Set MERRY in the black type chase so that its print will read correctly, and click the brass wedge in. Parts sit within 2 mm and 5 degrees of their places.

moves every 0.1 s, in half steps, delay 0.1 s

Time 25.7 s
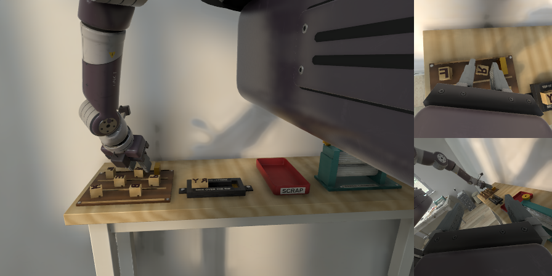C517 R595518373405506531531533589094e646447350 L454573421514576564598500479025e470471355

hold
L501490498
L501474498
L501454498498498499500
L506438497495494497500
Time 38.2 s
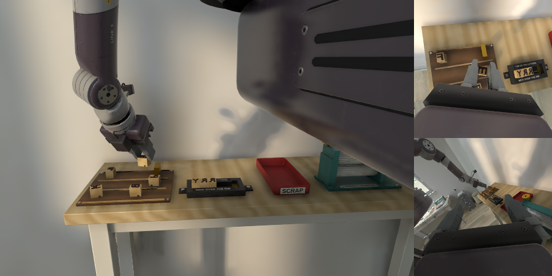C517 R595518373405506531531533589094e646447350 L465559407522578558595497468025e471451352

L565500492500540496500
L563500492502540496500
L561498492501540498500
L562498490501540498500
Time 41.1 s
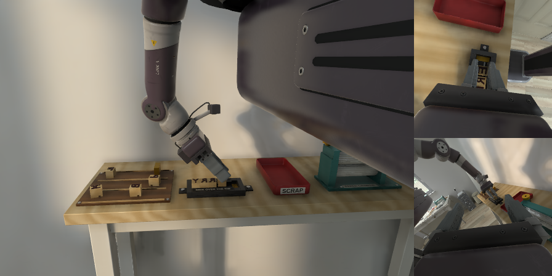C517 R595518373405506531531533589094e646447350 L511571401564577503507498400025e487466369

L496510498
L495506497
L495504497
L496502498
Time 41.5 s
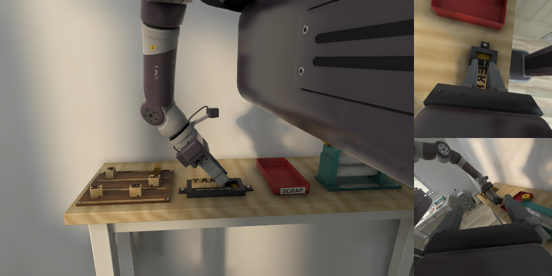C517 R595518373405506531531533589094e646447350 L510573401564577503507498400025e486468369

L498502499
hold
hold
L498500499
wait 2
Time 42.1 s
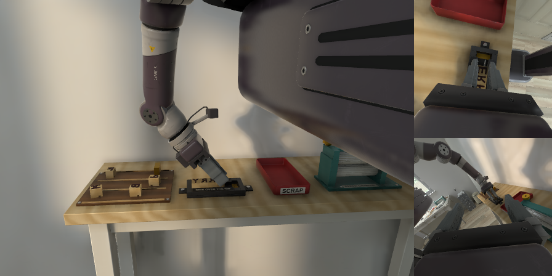C517 R595518373405506531531533589094e646447350 L510573401564576503507498400025e486468369

hold
L498500499500500500513
hold
hold
hold
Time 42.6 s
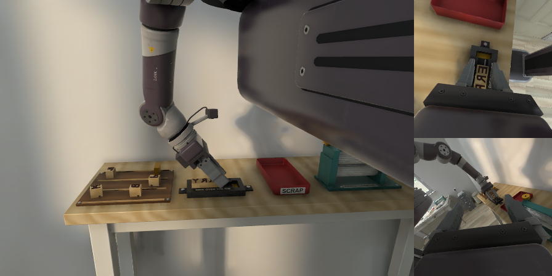C517 R595518373405506531531533589094e646447350 L510573401564576503507498400038e486469369

L501492498
L499480497
L492464498502494501500
L477450497500484500500
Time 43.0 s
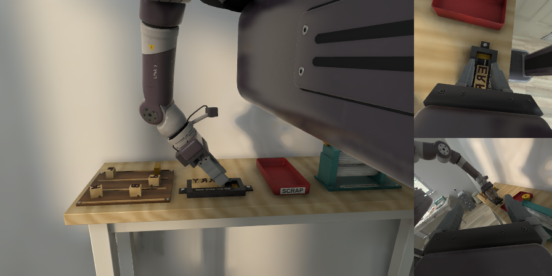C517 R595518373405506531531533589094e646447350 L510571401564577504508498400038e485464368

L463446496500474500500
L454460496500468500500
L448476495500464500500
L448490495500462500500
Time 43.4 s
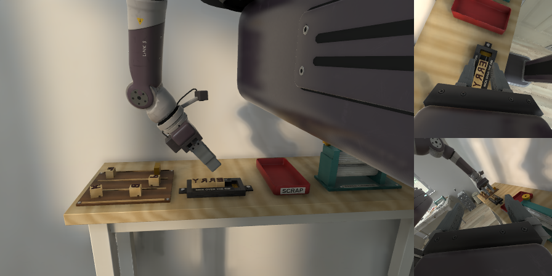C517 R595518373405506531531533589094e646447350 L502562400562577517528498404038e480455363

L448498495500462500500
L450500496500464500500
L448498495500464500500
L448498495500464500500
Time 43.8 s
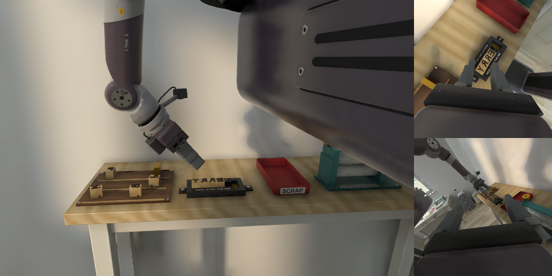C517 R595518373405506531531533589094e646447350 L491561400555577533553498415038e474453357

L448500495500462500500
L448498495499462502500
L448498495499464502500
L448498495500464500500
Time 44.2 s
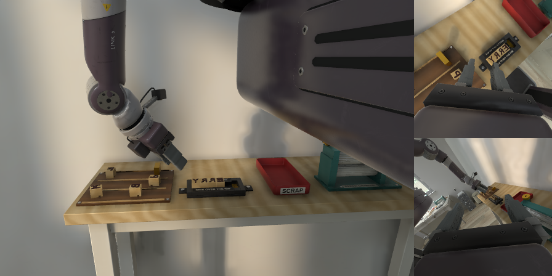C517 R595518373405506531531533589094e646447350 L479561399544577547574498433038e470452352

L448500495502462501500
L448498495501462503500
L448498495499462502500
L446498494500462500500
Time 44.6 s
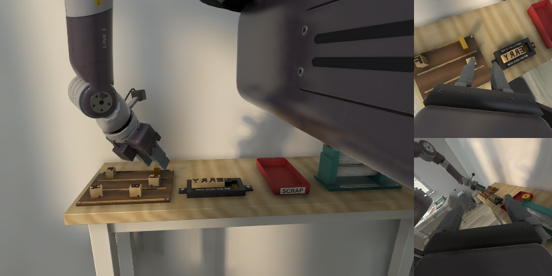C517 R595518373405506531531533589094e646447350 L468561398529577557590499456038e468451348

L448498495500464500500
L446498494499464502500
L447498493499462502500
L447498493501462503500
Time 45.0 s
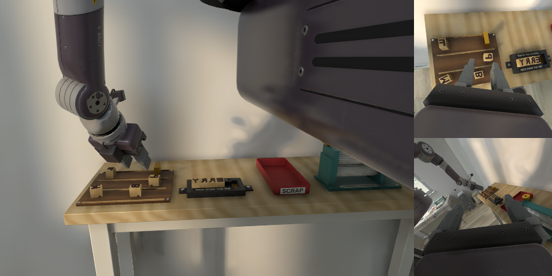C517 R595518373405506531531533589094e646447350 L457561397512577562598499482038e467451345

L449500493502462501500
L446500494500462500500
L446502494499462502500
L447508493499462502500
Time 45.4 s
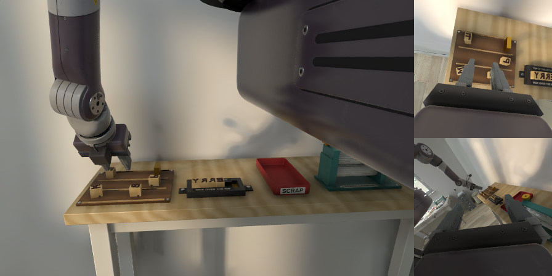C517 R595518373405506531531533589094e646447350 L445561396494577563599499510038e467452343

L450512492501464503500
L458512494499470502500
L466510496500476500500
L481508497
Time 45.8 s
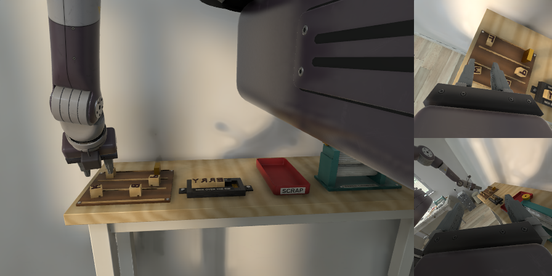C517 R595518373405506531531533589094e646447350 L435564394479578559594499534038e468456342

L495506497
hold
hold
hold
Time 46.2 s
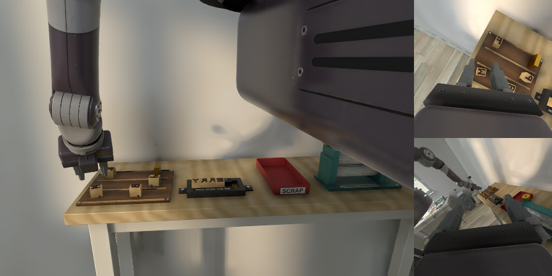C517 R595518373405506531531533589094e646447350 L434566394477577559593499537038e468457342

hold
hold
L504498497
hold
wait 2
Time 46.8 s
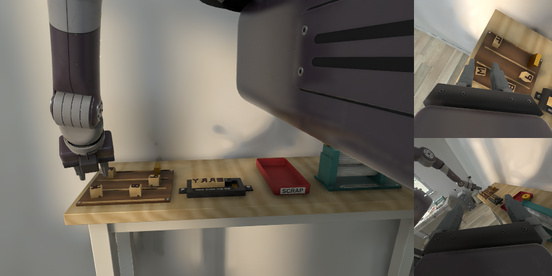C517 R595518373405506531531533589094e646447350 L434566394477577559593499537038e468457342

L501508498
L501520498
L501528498
L500528500502498501500
L501522498
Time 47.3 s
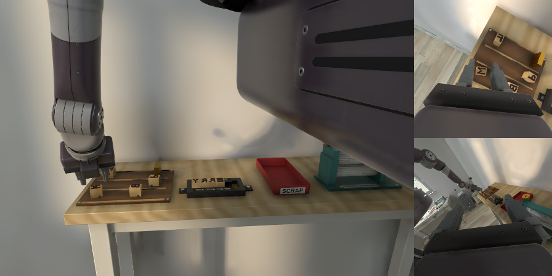C517 R595518373405507531531533589094e646447350 L434570394477577559593499537038e468462343

L502516496
hold
L501500498
L501498498
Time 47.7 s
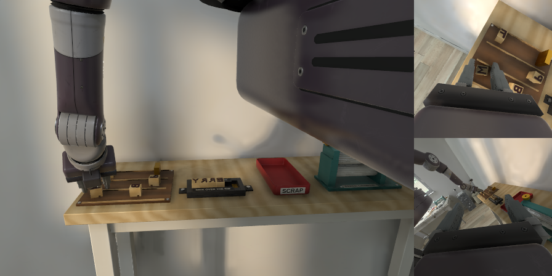C517 R595518373405506531531533589094e646447350 L434573394476577559592499538038e468465343

hold
L501498498500500500462
hold
hold
hold
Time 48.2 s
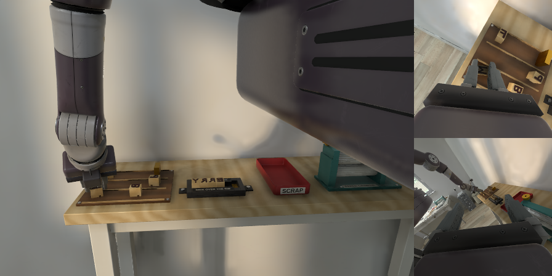C517 R595518373405506531531533589094e646447350 L434573394476577559592499538025e468465343

L501496498
L501482498
L501464498500502500500
L509446500500506500500
L520436501500512500500
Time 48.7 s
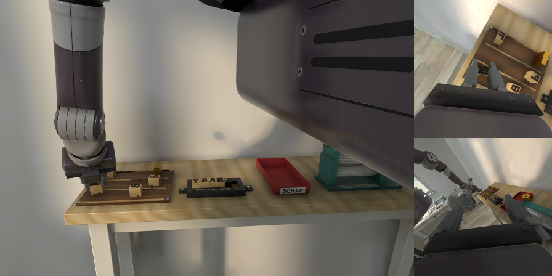C517 R595518373405506531531533589094e646447350 L434569394477577559593500537025e468458342

L539448503500524500500
L554468504500536500500
L562486506499540497500
L562494506499540497500
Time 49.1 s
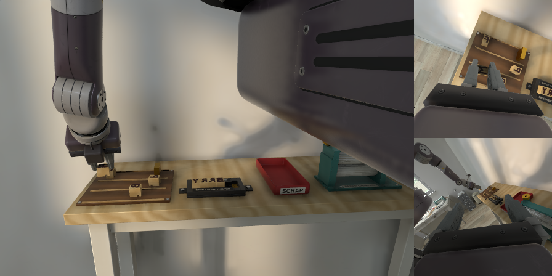C517 R595518373405506531531533589094e646447350 L443559395488577562598500519025e469450342

L562500506501542498500
L563500504501542498500
L563498504500540500500
L564498502500540500500
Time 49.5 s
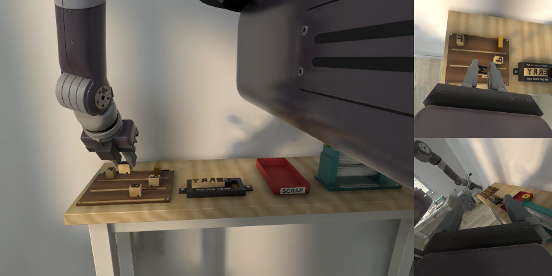C517 R595518373405506531531533589094e646447350 L456559397507577563599499490025e469449344

L563500504501540498500
L562500503501540498500
L562500503500542500500
L563498501498542499500
